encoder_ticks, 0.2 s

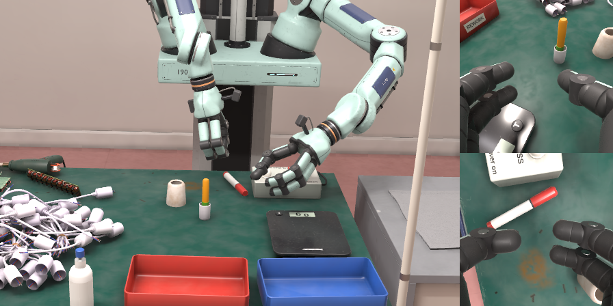R joints -10 57 -7 83 -9 45 5, 681 -68 100, 4 27 -96, 98 -21 -2, 31, tips 0 -27 159, 15 26 160, -15 26 160. L joints 32 88 59 61 -37 36 6, 842 34 99, 41 -78 -47, -89 -46 0, 48, tips 0 36 177, 15 -35 178, -15 -35 178. Torso joints 510. Camera 2502 -143 786, -93 5 -35, 4 100 4
1929,2692,1969,2998,1942,2555,2110,31,0,-27,159,15,26,160,-15,26,160,2411,3046,2716,2746,1624,2455,2121,48,0,36,177,15,-35,178,-15,-35,178,510

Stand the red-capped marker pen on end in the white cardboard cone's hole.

1926,2702,1987,2977,1871,2607,1994,31,0,-27,159,15,26,160,-15,26,160,2410,3047,2716,2746,1624,2456,2120,48,0,36,177,15,-35,178,-15,-35,178,510
